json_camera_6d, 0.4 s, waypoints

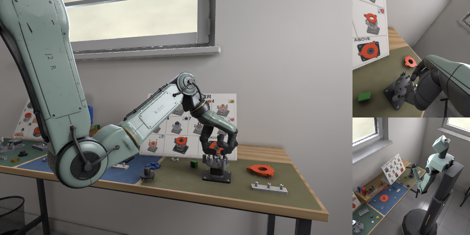R 143 128 679, 1 99 16, 100 -2 6, 5, tips 24 37 129, 25 70 131, 8 54 76, -14 52 67. Base. Camera 1096, -1 -99 -17
{"arm": {"position": [0.143, 0.128, 0.679], "rotation": [-0.066, -0.163, 0.984, 0.998, -0.021, 0.064], "gripper": 0.005, "thumb": [0.024, 0.037, 0.129], "index": [0.025, 0.070, 0.131], "middle": [0.008, 0.054, 0.076], "ring": [-0.014, 0.052, 0.067]}, "base": [0.000, 0.000, 0.000]}

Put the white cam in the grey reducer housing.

{"arm": {"position": [0.144, 0.134, 0.680], "rotation": [-0.066, -0.164, 0.984, 0.998, -0.021, 0.064], "gripper": 0.000, "thumb": [0.024, 0.043, 0.127], "index": [0.025, 0.065, 0.129], "middle": [0.008, 0.053, 0.077], "ring": [-0.014, 0.052, 0.067]}, "base": [0.000, 0.000, 0.000]}
